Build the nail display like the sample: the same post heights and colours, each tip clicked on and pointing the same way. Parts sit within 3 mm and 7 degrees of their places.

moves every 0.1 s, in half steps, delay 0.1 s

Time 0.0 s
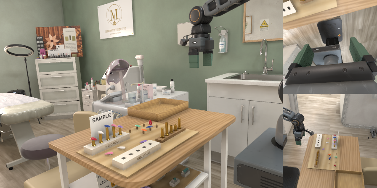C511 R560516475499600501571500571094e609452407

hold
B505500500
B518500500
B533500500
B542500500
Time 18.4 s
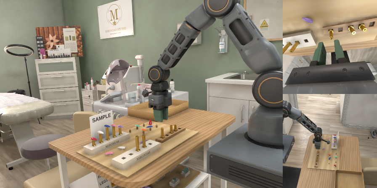C511 R516571472500600500566500575024e567462437

R501524501
hold
hold
hold
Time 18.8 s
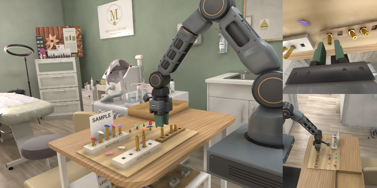C511 R517576473500600500566500575024e564465439

R500508500
R500518500
R500526500
R500530500
R500526500
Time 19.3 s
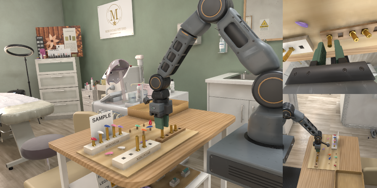C511 R517579473500600500566500575024e562466441

R500518500
R500508500
hold
hold
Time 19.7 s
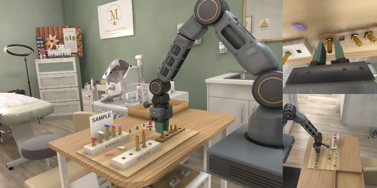C511 R517583473500600500566500575024e560468442

R500500500500500500475
hold
hold
hold
hold
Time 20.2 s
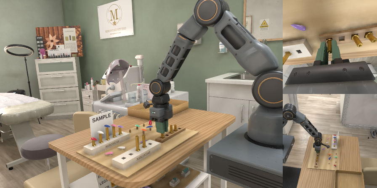C511 R517583473500600500566500575011e560468442

hold
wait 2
R500486500
R499468501
R500446500
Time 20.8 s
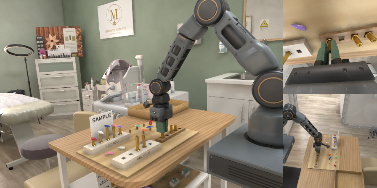C511 R517582473500600500566500575010e561468442

R497426497
R487410482
R472406463
R452430440
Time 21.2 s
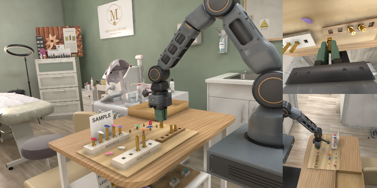C511 R515567471500600500566500575010e568461436

R439462422
R431484412
R430496408
R430502408
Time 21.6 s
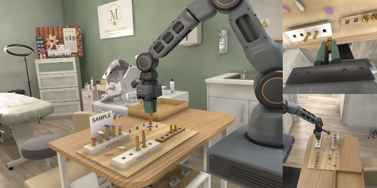C511 R503556455500600500566500575010e567460428

R430508408
R439528419
R451554435
R472572463
